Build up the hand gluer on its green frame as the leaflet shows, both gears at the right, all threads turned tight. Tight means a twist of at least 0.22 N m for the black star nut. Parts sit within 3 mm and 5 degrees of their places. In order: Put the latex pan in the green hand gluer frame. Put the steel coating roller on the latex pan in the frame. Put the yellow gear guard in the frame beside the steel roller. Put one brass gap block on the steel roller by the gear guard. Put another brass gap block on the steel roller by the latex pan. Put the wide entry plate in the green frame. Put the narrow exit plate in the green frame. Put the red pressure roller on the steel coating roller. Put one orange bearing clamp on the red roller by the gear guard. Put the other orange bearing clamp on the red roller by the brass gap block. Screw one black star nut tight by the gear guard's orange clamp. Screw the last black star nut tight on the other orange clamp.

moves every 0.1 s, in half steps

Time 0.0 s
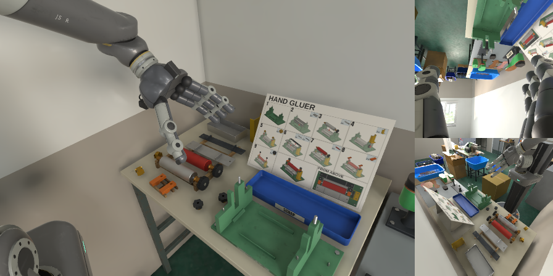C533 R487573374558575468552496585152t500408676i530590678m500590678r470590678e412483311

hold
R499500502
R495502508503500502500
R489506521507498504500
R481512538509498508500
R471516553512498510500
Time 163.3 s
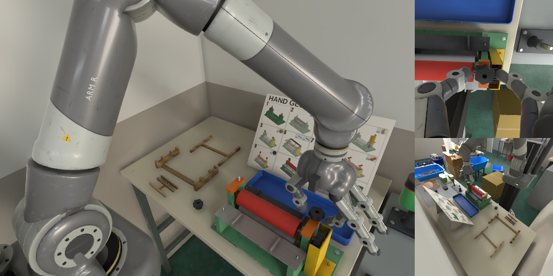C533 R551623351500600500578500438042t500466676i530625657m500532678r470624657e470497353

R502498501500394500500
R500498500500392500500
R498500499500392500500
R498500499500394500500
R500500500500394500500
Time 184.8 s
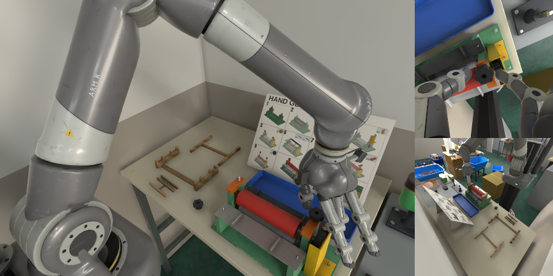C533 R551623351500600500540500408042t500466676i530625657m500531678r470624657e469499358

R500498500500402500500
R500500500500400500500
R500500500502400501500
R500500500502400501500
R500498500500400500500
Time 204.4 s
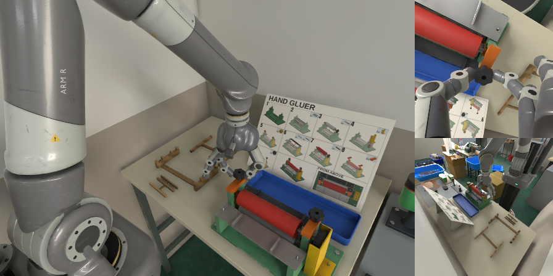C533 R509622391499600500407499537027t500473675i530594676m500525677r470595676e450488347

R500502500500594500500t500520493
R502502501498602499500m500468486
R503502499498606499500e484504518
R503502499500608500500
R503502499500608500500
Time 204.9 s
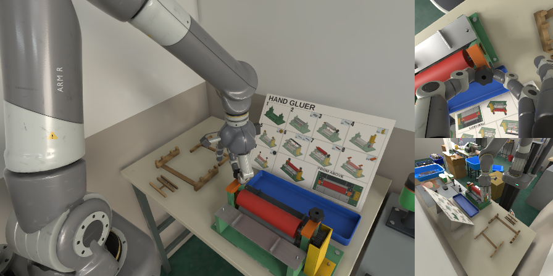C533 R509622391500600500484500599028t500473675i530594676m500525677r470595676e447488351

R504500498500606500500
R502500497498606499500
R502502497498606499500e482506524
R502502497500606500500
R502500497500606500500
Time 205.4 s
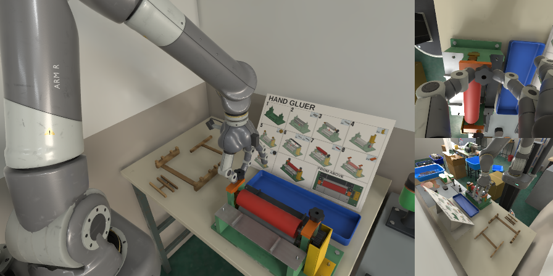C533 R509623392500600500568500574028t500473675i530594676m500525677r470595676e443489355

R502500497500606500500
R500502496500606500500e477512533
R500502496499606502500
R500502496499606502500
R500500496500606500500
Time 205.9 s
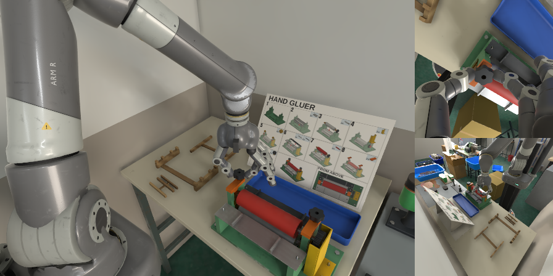C533 R509623392500600500596500472028t500473675i530594676m500524677r470595676e437493364

R499500494500606500500
R499502494499608502500e464530553
R498502496499606502500
R498500496498606499500
R498500496500606500500
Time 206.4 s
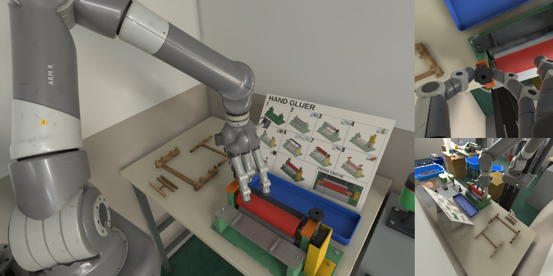C533 R510622391500600500528500404028t500473675i530594676m500524677r470595676e427501377

R498502496500606500500
R498502496500606500500
R498500499499606502500
R498500499499606502500
R498500499500606500500
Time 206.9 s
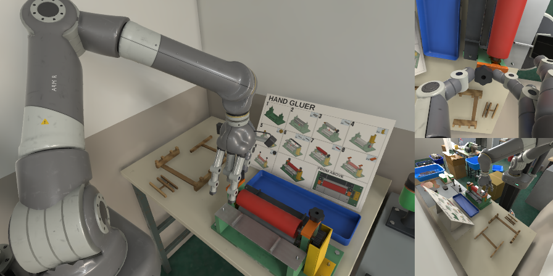C533 R510623391500600500433500426028t500473676i530594676m500524677r470595676e418516393

R498500499500606500500
R500502500500606500500
R500500500500604500500
R500500500500602500500
R500500500500586500500
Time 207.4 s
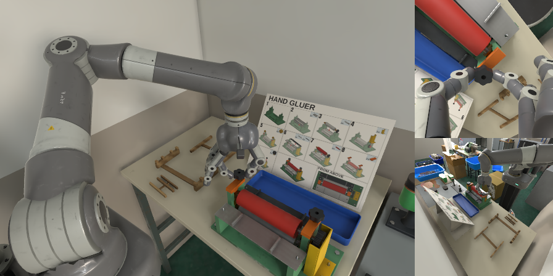C533 R509623391500600500401500517028t500473675i530594677m500524677r470595676e413538406

R501500498500566500500e499556523
R503500499502536501500
R503500499500512500500e503516507
hold
R501500498500498500500
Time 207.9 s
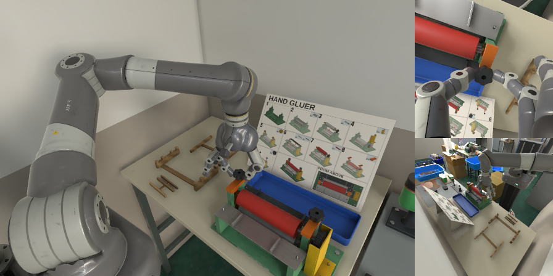C533 R509623391500600500412500548028t500473675i530594677m500524677r470595676e412546409

Rt500516494m500475490
R502500501t500506498m500490497
R501500503t500499500m500501500
R501502503500492500500t500498500m500501500
R499502502500484500500t500497500m500502500
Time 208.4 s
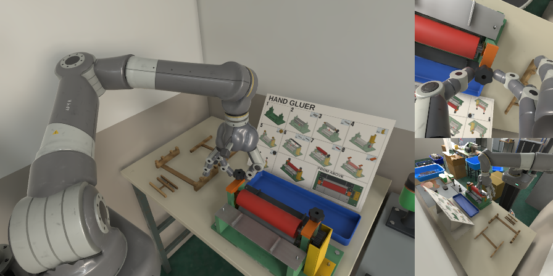C533 R509623391500600500411500545032t500471676i530594677m500527678r470595676e412546409

R499500502500464500500t500496500m500503500
R500500500500438500500t500496500m500503500
R500500500500416500500i500506497m500503500r500505497
R500500500500402500500i500517491m500502500r500516491
R500498500500396500500i500520488m500502500r500517491
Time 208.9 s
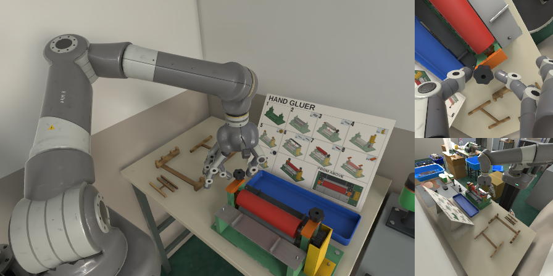C533 R509623392500600500401500483040t500467676i530601674m500530678r470600673e414532403

R501498498500394500500i500516490r500516490
R500500500500394500500i500515489r500514490
R500500500501394498500i500511492r500512491
R500498500501394498500i500507494r500509493
R498498499498396499500
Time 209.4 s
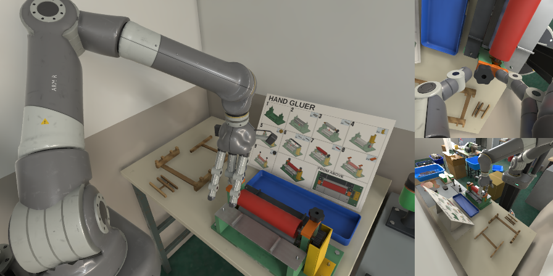C533 R509623391500600500464500407041t500466676i530623658m500531678r470623658e420512390

R500498500500396500500i500502498r500501499
R500500500500394500500i500503497r500502498
R500500500500394500500
R500498500500396500500i500505496
R500498500500396500500i500503497
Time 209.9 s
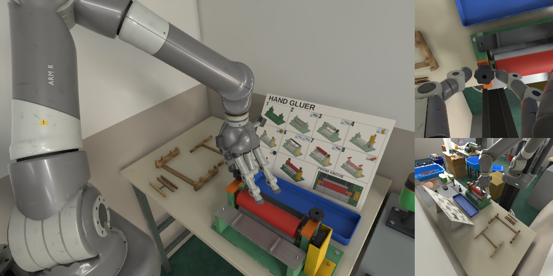C533 R509623392500600500552500415041t500466676i530621661m500531678r470623659e429498374

R500500500500396500500i500504496
R500500500500394500500i500501499
R500498500500394500500i500501499
R498498499500396500500
R498500499502396501500
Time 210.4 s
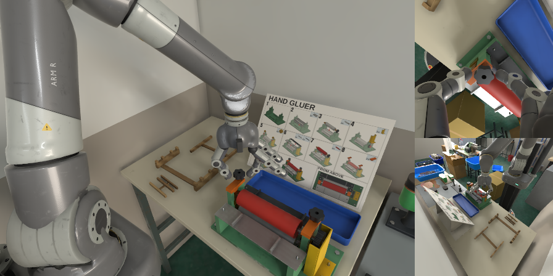C533 R509623392500600500599500510041t500466676i530625657m500531678r470623659e439491361

R500500500500396500500e521492475
R501500498500396500500
R499500502500394500500
R500500500500394500500
R501500498500396500500
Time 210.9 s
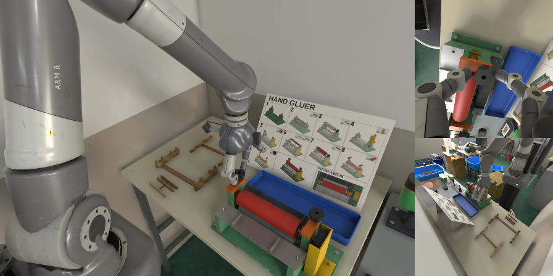C533 R509623392500600500552500585041t500466676i530625657m500531678r470623659e444489354

R501500498500398500500
R500500500500412500500
R500498500500434500500
R500498500500464500500
R500500500500488500500
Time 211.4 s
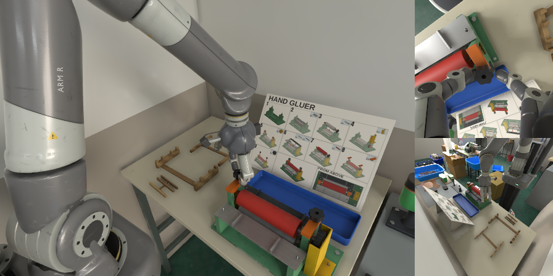C533 R509623391500600501474500597041t500466676i530625657m500531678r470623659e447488350

hold
hold
Rt500503500m500497500r500502498
R500500500500504500500t500505500m500496500
R500500500500508500500m500496500
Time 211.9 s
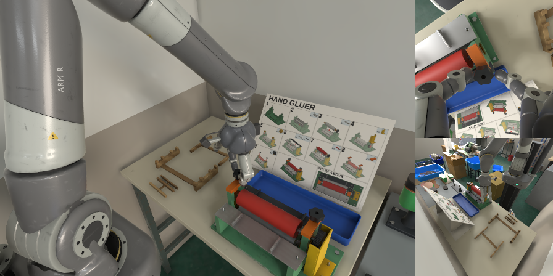C533 R509623392500600501474500597037t500468676i530625657m500529678r470622659e447488350

R500500500500514500500t500505500m500496500e494502510
R500500500499534502500t500505500m500496500
R500500500500556500500t500499500m500496500
R500500500500580500500t500501500m500499500
R500500500500598500500t500508497i500497503m500489496r500501499
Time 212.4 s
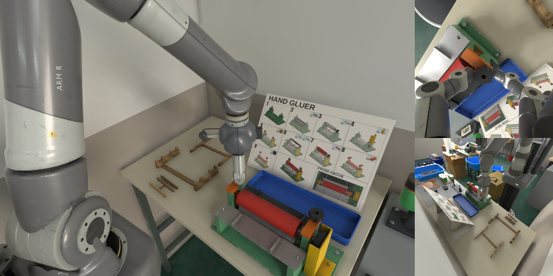C533 R509623391500600500517500599032t500471676i530625657m500526678r470622660e445489353

R500500500500606500500t500517494i500493506m500477491r500497502
R500500500500606500500t500522492i500493506m500469487r500494505
R500498500500606500500i500492506r500492506e479508525
R500498500500606500500i500492506r500494504
R500498500500604500500i500492506r500496503
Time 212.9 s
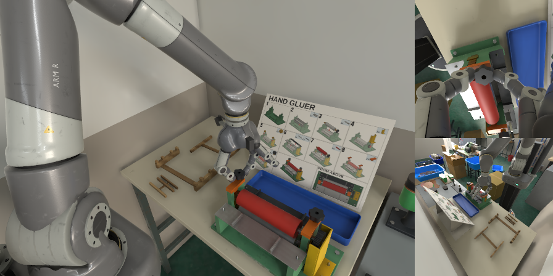C533 R509623392500600500593500537027t500474675i530615665m500525677r470610669e440491359

R498498499500604500500i500492505r500499501
R498498499500604500500i500492505e471516538
R498498499500606500500i500492505
R498498499500606500500i500492505
R498498499500604500500i500492504
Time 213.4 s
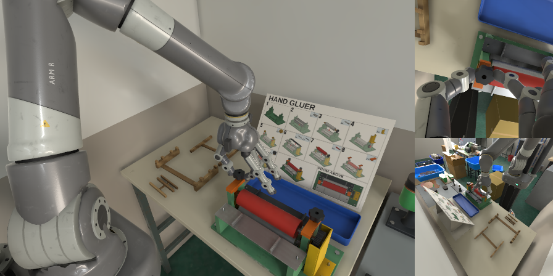C533 R509623392500600500580500441027t500474675i530603673m500525677r470608670e433495369

R498498499500604500500
R498498499500606500500
R498498499500606500500i500496501r500499500e461550561
R498498499500606500500
R498498499500606500500
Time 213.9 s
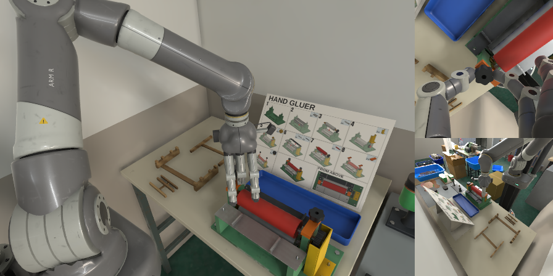C533 R509623392501600500492500400027t500474675i530595676m500525677r470607671e422507384

R498498499502604501500r500495503
R498498499502604501500r500493504
R497498501500604500500
R497498501499606502500
R497498501500606500500r500497501
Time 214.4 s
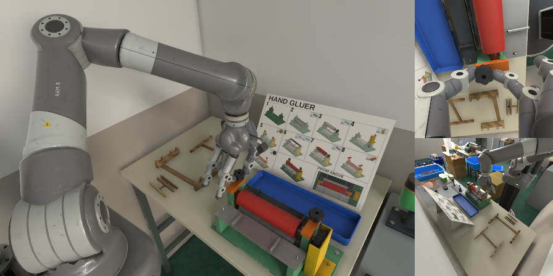C533 R509623391500600500411500455027t500473675i530594676m500524677r470601674e415526399

R497498501500604500500
R497498501500602500500r500497501
R500498500500586500500r500497501
R500498500502562501500
R500498500502534501500
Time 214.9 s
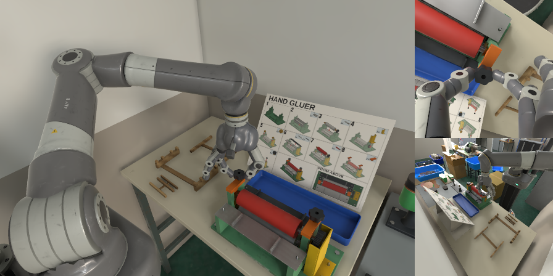C533 R509623391500600500406501533027t500473675i530594676m500524677r470596676e412544408

hold
hold
Rt500516495m500477492r500499500
Rt500505499m500492498
R499498502500492500500t500499500m500501500r500501500
R499498502500482500500t500498500m500502500r500501500
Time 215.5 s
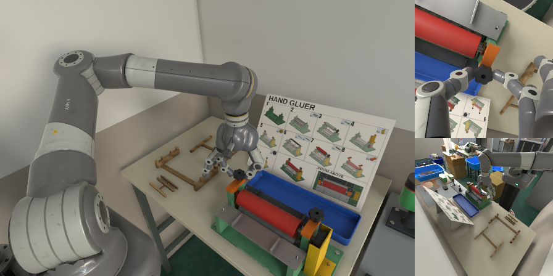C533 R509623392500600500408500539031t500471676i530594676m500525678r470596676e412545409

R500500500500460500500t500497499m500503499
R500500500499434502500t500497499m500504499
R501500498500412500500t500496499i500514493m500504500r500514492
R501500498500398500500t500497500i500517491r500519489
R499498497498392499500i500521488m500502501r500522486e513420454
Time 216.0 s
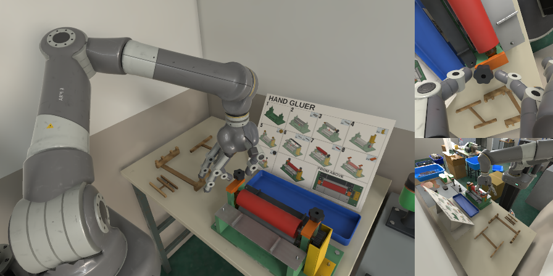C533 R509623392499600500406499465040t500467675i530607669m500530677r470610668e414531402

R500498500499392497500i500515490r500516489
R500500500501392498500i500512491r500510492
R500500500500394500500i500508493m500501500r500506495
R500498500500394500500i500506495
R500498500500394500500r500504496
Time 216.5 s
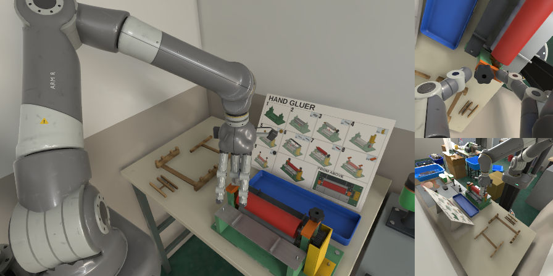C533 R509623392500600500483500401041t500466675i530624657m500531678r470622659e421510388

R498498499500394500500r500503497
R500498500500394500500r500503497
R500500500500394500500r500504496
R500500500501394498500
R500498500500394500500
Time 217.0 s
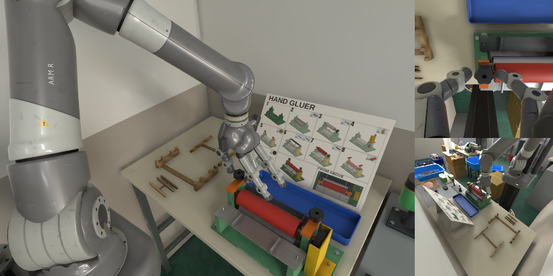C533 R509623392500600500576500435042t500466675i530625657m500532678r470622660e431497371

R500498500500392500500r500503497
R500500500500394500500
R500500500500394500500
R500498500500394500500
R500498500500394500500e522490473
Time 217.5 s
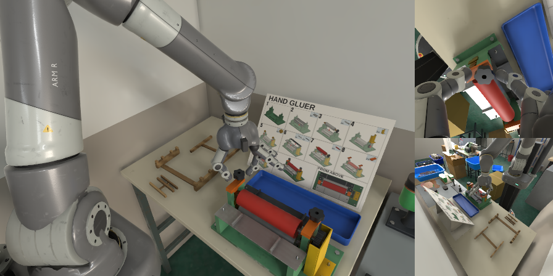C533 R509623392500600500595500532042t500466675i530625657m500532678r470621660e440491359

R501500498500394500500r500503497
R500500500500394500500
R500500500500392500500
R501500498500392500500r500503497
R500500500500396500500
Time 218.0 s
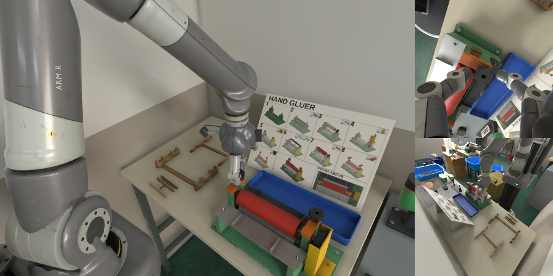C533 R509623392500600500521499598042t500466675i530625657m500532678r470620661e445489353

R500500500500400500500
R500500500500414500500r500503497e506500494
R500498500500434500500
R500500500500464500500r500503497
R501500498r500503497
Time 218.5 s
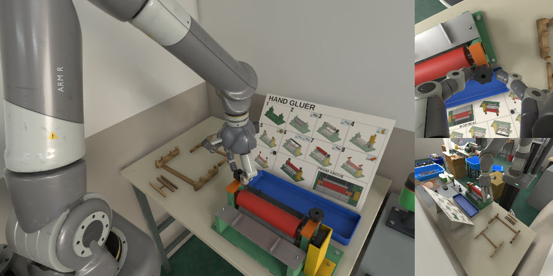C533 R509623392500600501462499592042t500466675i530625657m500532678r470618663e447488350

Rr500503497
hold
Rt500502500m500497500r500509492
Rt500504500m500495500r500509492
hold
R500500500500506500500t500504500m500495500
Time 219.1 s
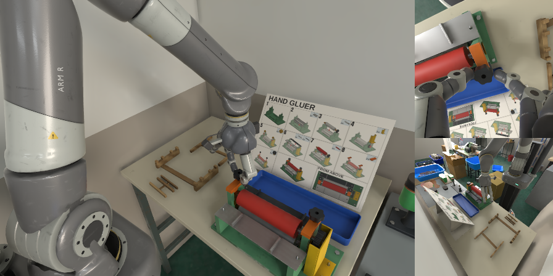C533 R509623391500600501462499592035t500469675i530625657m500528678r470619662e447488350

R500500500500514500500t500504500m500496500
R500500500500532500500t500504500m500495500
R500500500500554500500t500505499i500498502m500490497r500504497
R500500500499576502500t500513496i500493506m500479492r500501500
R500500500499592502500t500520492i500493506m500469486r500496503
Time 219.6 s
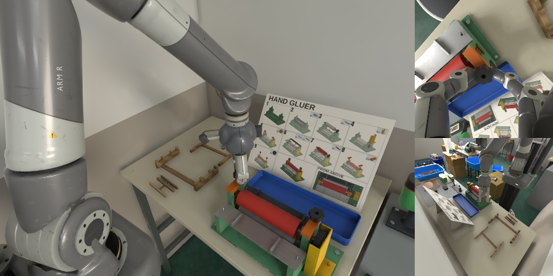C533 R509623392500600500493500600030t500471676i530624658m500525678r470621660e446489352

R500500500500600500500i500492506r500491507
R498498499500602500500t500521493i500492506m500469487r500491507
R498498499500602500500t500520493i500492506r500495504e479506522
R500498500500600500500i500492505
R498498499498600499500i500492505r500498501
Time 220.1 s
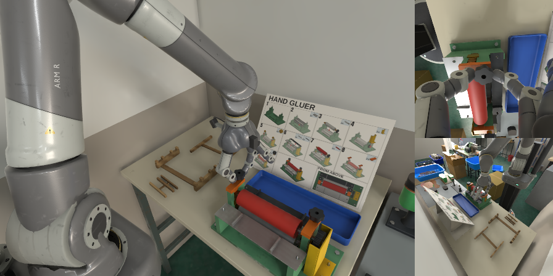C533 R509623392500600500578500563028t500473675i530612667m500524677r470610669e442490357

R498498499500600500500i500492505
R498498499500600500500i500492505r500498501
R498498499500602500500i500492504r500496502e473514535
R498498499500602500500
R498498499500600500500i500496502r500495503
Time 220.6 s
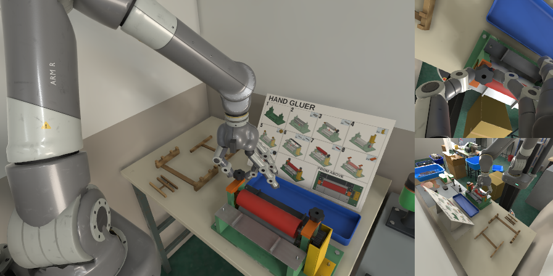C533 R509623392500600500592500461028t500473675i530598675m500525678r470604672e435493366

R498498499500600500500i500496502r500495503
R498498499500600500500
R498498499500600500500e463538555
R497498501500600500500
R497498501500602500500
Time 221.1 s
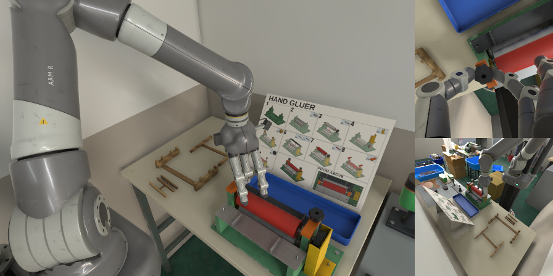C533 R509623391501600500521500402028t500473675i530595676m500525678r470600675e425502379

R498498499502602501500
R500498500502600501500
R497498501500600500500
R497498501500600500500
R499498502500600500500
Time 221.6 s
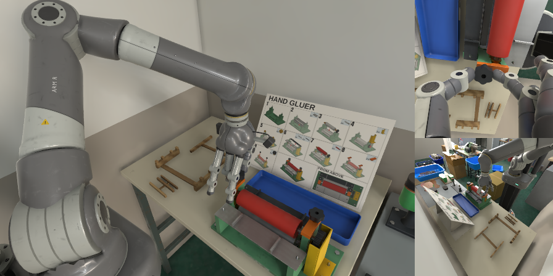C533 R509623391500600500438500422028t500473675i530595677m500524678r470600675e417518394

R500498500500600500500
R500498500500600500500
R500498500500600500500
R500498500500600500500
R500498500500584500500
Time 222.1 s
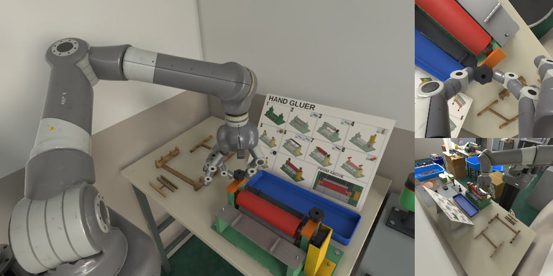C533 R509623391500600500401500516028t500473675i530595677m500524678r470600675e412539406

R500498500500564500500e498554522
R500498500502538501500
hold
hold
Rt500516494m500475490
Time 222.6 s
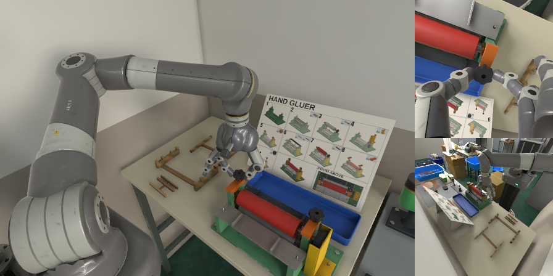C533 R509623391500600500411500546028t500473675i530595677m500524678r470600675e413546409

R500500500498496499500t500506498m500490497
R500500500500492500500t500499500m500501500
R500500500500484500500t500498500m500502500
R500500500500462500500t500497500m500503500
R498500499500436500500t500496500m500503500
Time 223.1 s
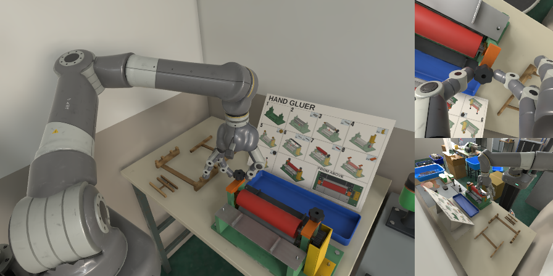C533 R509623392500600500405500531033t500470675i530595677m500527678r470600675e413543408

R498498499500416500500m500503500
R500498500500402500500t500498500i500507497m500503500r500506497
R500500500500396500500i500517491r500514491
R501500498500396500500t500499500i500521487m500502500r500517488
R500498500501398498500i500519487r500513490
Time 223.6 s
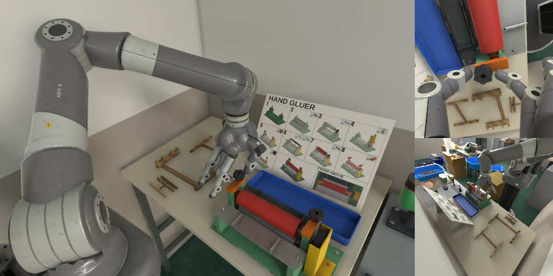C533 R509623392499600500412499452040t500467676i530606671m500530678r470608670e416524398

R500498500501398498500i500513490r500512491
R500500500500396500500i500509493r500508493
R500500500498396499500i500505495r500506495
R500498500500396500500i500503497
R498498499500396500500
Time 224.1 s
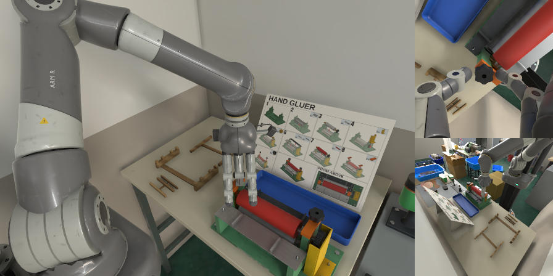C533 R509623392500600500504500400041t500467676i530621660m500531678r470624657e423506384

R500498500501398498500
R500500500500398500500i500503497
R500500500500398500500i500503497
R500498500500396500500i500503497
R500498500500396500500i500503497
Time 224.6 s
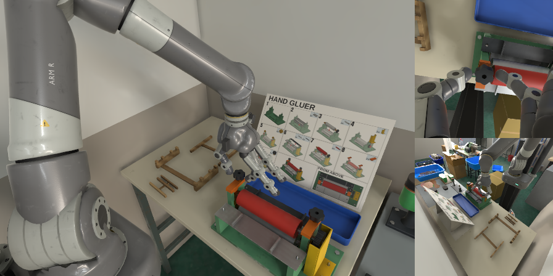C533 R509623392500600500581500441041t500467676i530619662m500531678r470625657e433495368

R500500500500398500500i500506494e528482463
R500500500500398500500
R500500500500396500500i500507494
R501498498500396500500
R501498498500398500500i500503497
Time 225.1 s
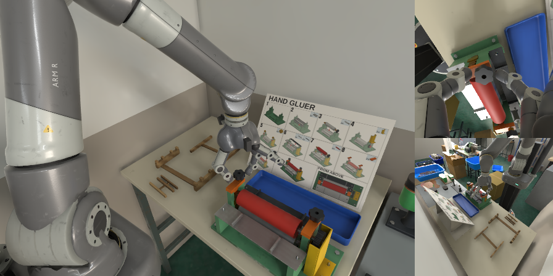C533 R509623392500600500589500546041t500467676i530622660m500531678r470625657e441490358

R498500499500398500500i500503497
R500500500500396500500
R500500500500396500500i500505496e512498489
R500500500500400500500
R500500500500416500500i500503497
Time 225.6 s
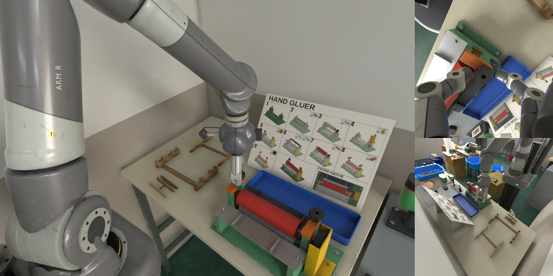C533 R509623392500600501510499599041t500467676i530624658m500531678r470625657e445489353

R500500500500438500500
R500500500500466500500
hold
hold
hold
